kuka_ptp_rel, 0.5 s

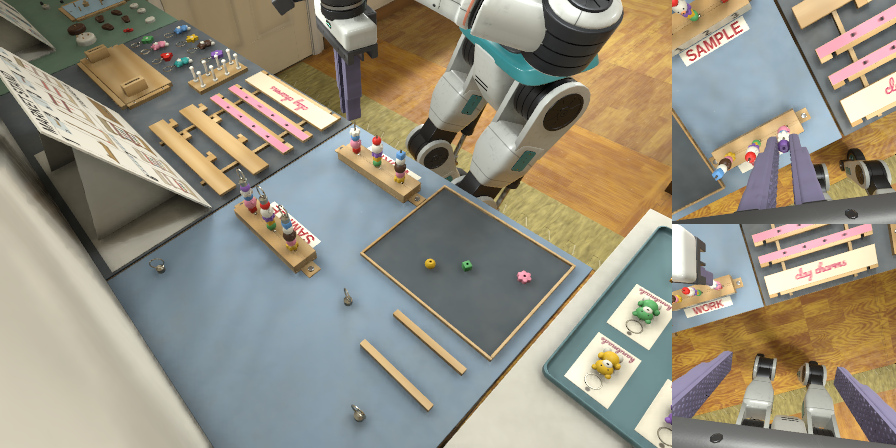R joints 105 0 -78 88 104 -102 90, 366 69 262, 0 0 -100, 0 -100 0, 128. L joints 72 46 -64 100 80 -105 54, 470 241 120, 0 0 -100, 7 -100 0, 14. Torso joints 346. Base. Camera 650 843 565, -13 -63 -77, -95 30 -8

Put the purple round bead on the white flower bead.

L: PTP_REL {A1 -1.55, A2 0.69, A3 -0.41, A4 1.15, A5 -0.87, A6 1.34, A7 0.33}
L: GRIP(9.3)
